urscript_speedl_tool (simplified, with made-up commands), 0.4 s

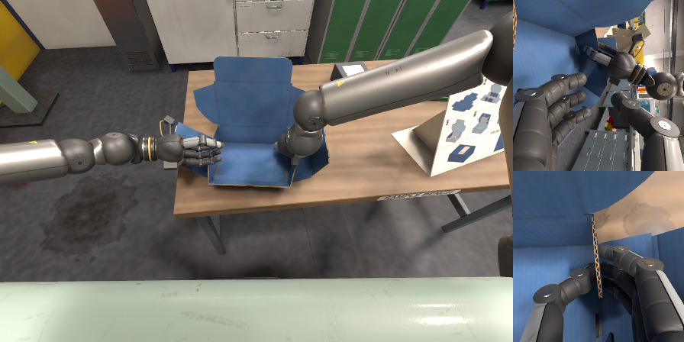R 104 570 450, 0 83 56, 100 0 -1, 0, tips 0 -7 143, 23 7 146, 0 8 147, -23 8 147. L -109 480 373, 94 27 21, 31 -92 -23, 29, tips 0 24 145, 23 -23 146, 0 -23 146, -23 -15 145. Base. Head -1 58. Camera 610, 0 85 53, 100 0 0

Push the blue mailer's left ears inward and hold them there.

right: speedl(in_tool([0.000, 0.001, 0.000, 0.00, 0.00, 0.00]), a=5)
right: rq_move(255)
right: set_thumb([0.000, 0.000, 0.000])
right: set_index([0.000, 0.000, 0.000])
right: set_middle([0.000, 0.000, 0.000])
right: set_ring([0.000, 0.000, 0.000])
left: speedl(in_tool([0.071, -0.033, 0.034, 0.01, -0.08, -0.30]), a=5)
left: rq_move(194)
left: set_thumb([0.000, 0.000, 0.000])
left: set_index([0.000, 0.000, 0.000])
left: set_middle([0.000, 0.000, 0.000])
left: set_ring([0.000, -0.016, 0.001])
set_base([0.000, 0.000, 0.000])
set_head([0.00, 0.00])
